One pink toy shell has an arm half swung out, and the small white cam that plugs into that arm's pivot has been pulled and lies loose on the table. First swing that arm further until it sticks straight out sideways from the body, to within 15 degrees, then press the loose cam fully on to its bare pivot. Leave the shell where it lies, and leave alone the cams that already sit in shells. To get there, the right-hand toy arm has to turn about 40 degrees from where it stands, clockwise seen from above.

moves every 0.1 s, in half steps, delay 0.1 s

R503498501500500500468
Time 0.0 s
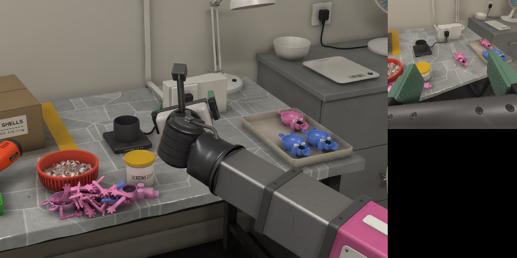C526 R497627542503507600596473499094e515629478

R510504518496508510500
R520516544487520525500
R532528571478534542500
R539538590472544553500
R541542600468550559500
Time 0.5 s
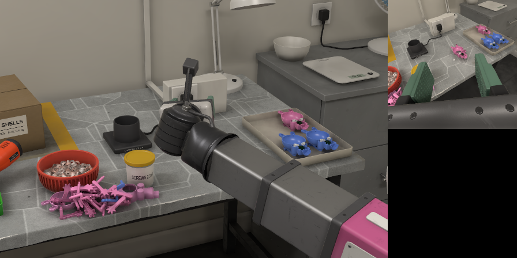C526 R501632552517519597598493484062e513628486

R543544603465552562500
R542546602465552562500
R541546600467552561500
R539546599467552561500
R537544599468550563500
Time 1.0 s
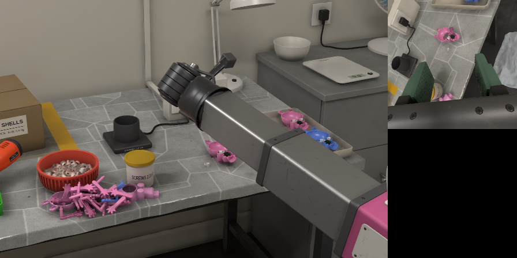C526 R511644578534561572574530439062e511621521

R534544598468550563500
R533544599467550561500
R531544600465552562500
R531542600465552562500
R529546596467552561500
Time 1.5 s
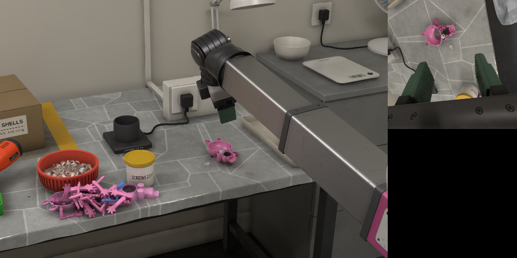C526 R519656604516592536518533407062e523616561

R526552593466552560500
R525560587462550555500
R525568581456550546500
R522574573455546538500
R519578568456544536500
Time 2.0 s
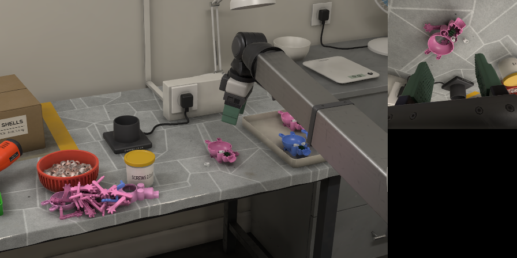C526 R525672627479598503466495406062e544626599

R515568557461538531500
R512554545470530526500
R510530528480520515500
R505512513
R503498501
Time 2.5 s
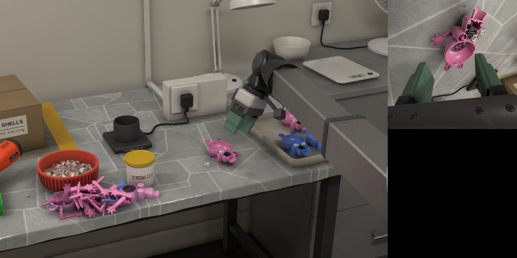C526 R528686639458589485447462424062e557644621

hold
hold
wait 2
R502494499501500502500
hold
hold
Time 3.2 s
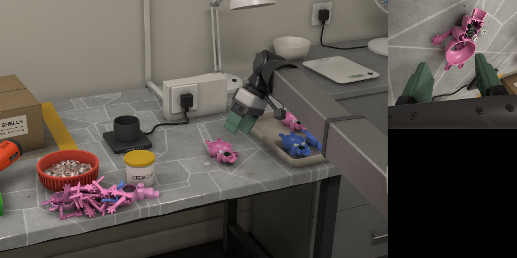C526 R528686639457589486447462424062e557645622

hold
R483510501499502498500
R466526501499506498500
R461536499499506498500
R471536497
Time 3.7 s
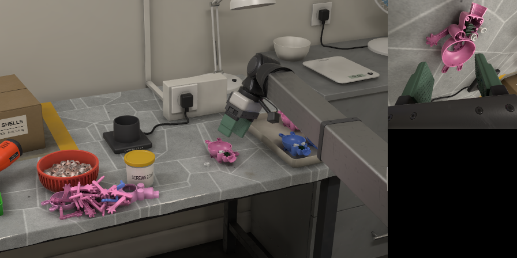C526 R523690639458590487445463425062e554647621

R476532495
R483526496
R490518498
R497514497
R498514496
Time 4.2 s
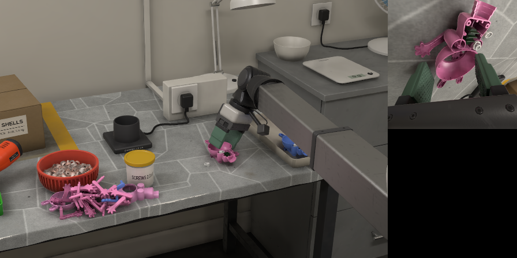C526 R518697638458590487444463426062e548654621

R501514497500502500500
R504512498500510500500
R506510498500516500500
R506510498502522499500
R507510497502526499500
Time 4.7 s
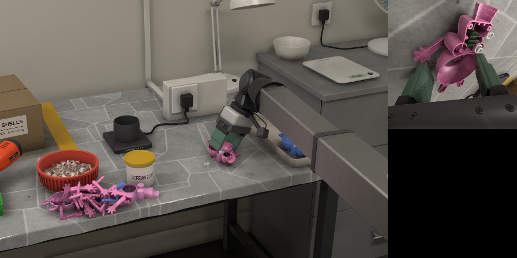C526 R519699637456589489439461431063e549656620

R507510497503530497500
R509510496503532497500
R507510495504530498500
R507510495504528498500
R507510495503526497500
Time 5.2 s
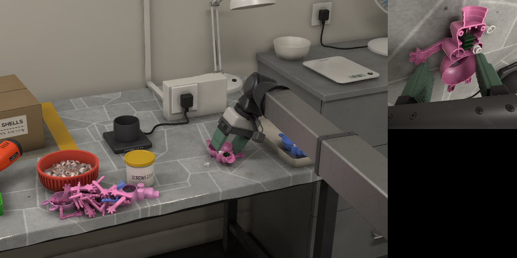C526 R521699636454589500424461449063e552656614

R505510496503522497500
R503510497503514497500
R502510499
hold
hold
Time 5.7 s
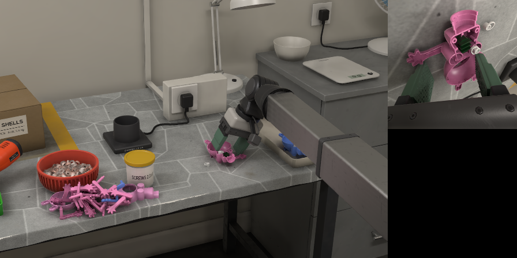C526 R522699636455589506417461459063e553656609

hold
R500496500
R500478500
R499454498
R498438496499504498500
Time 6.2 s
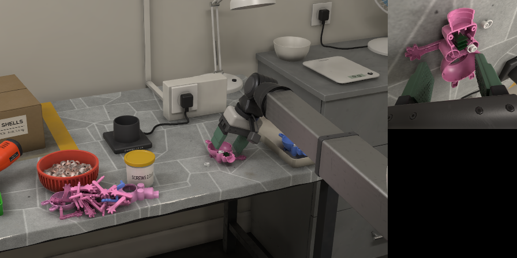C526 R521696636456590506417462459062e552654609

R494448490492528492500
R485470485485554485500
R479494476481572480500
R476504473478578479500
R475510471477582477500
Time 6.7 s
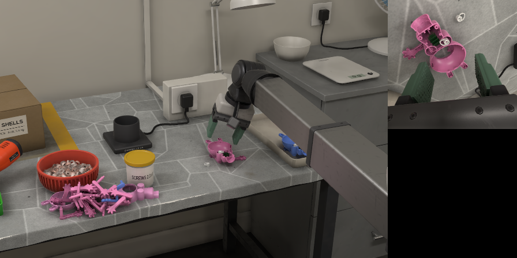C526 R518689632470595511405470498062e544644604

R474510470477582477500
R477510471478580479500
R477508471479574481500
R481506475482560484500
R485504480486546488500
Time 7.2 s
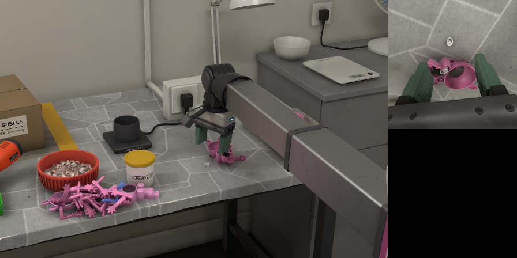C526 R511692624496600504423494563062e527645600

R494500490493526494500
hold
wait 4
R503498501
hold
hold
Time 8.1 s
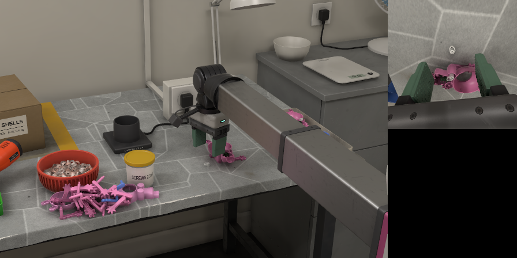C526 R510692623500600500434500575062e522645600

R503496501
hold
R503500501500500500460
R502516499500500500460
R501534502498500501460
R501538502498500501469
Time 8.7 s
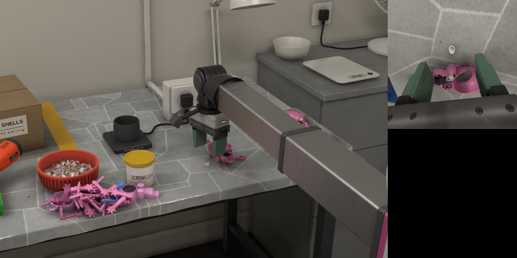C526 R510694623500600500434500575051e522647600

R503532503
R505524502
R505520502
R503510503
R503502501
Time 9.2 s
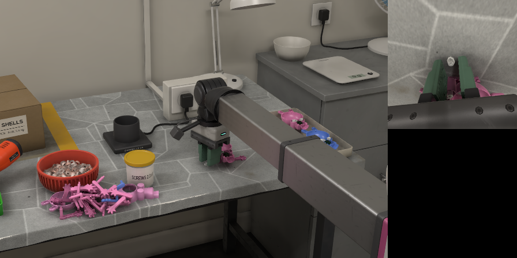C526 R510702624500600499434500575020e523654601

hold
hold
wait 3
R502498499500500500480
hold
hold
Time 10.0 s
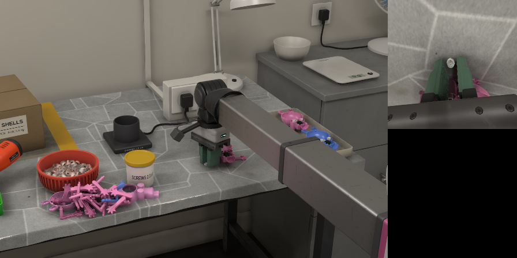C526 R511703624500600499434500575009e523655602

hold
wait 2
R497468499
R496440495500502500500
R503428497500518500500
R511440500500540500500
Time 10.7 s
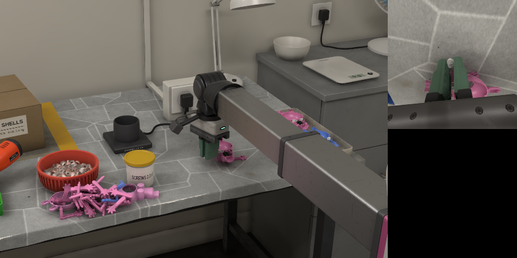C526 R510696623500600500435500576009e522650601

R519464505500562500500
R525482507500578500500
R528492510500584500500
R528494510500586500500
R530496509500586500500
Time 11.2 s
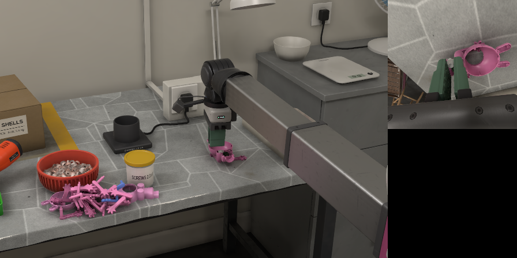C526 R515689625500600500490500600009e527643602

R530496509500586500500
R530496509500584500500
R528496510500578500500
R530502509500558500500
R527508508500536500500
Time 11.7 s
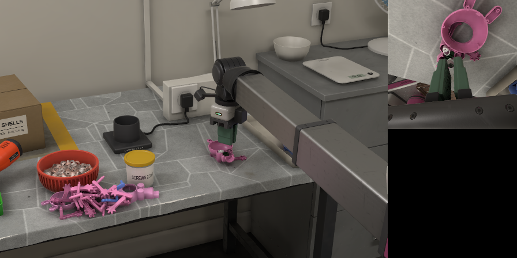C526 R522689627500600500559500581009e533642604

R519506505500516500500
hold
R503496501
hold
R500498500499500498500
R500500500495500493500
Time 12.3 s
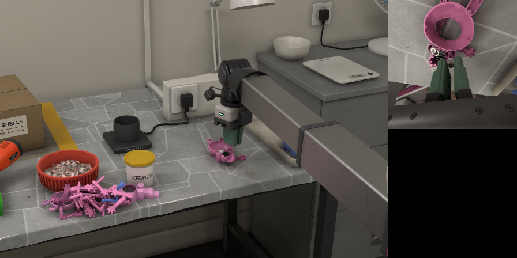C526 R525691628500600500567500574009e536644606

R501504502491500489500
R499508503485500485500
R499508503484500483500
R498508501484500483500
R500506500488500486500
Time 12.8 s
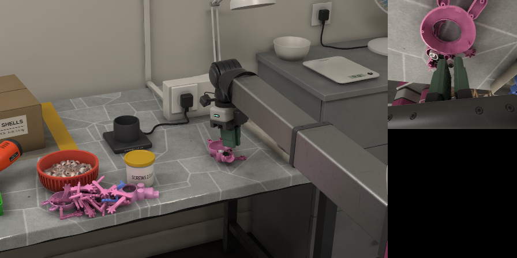C526 R525693629512599490567500574009e531646610

R500506500492500492500
R500506500497500497500
R500504500
hold
hold
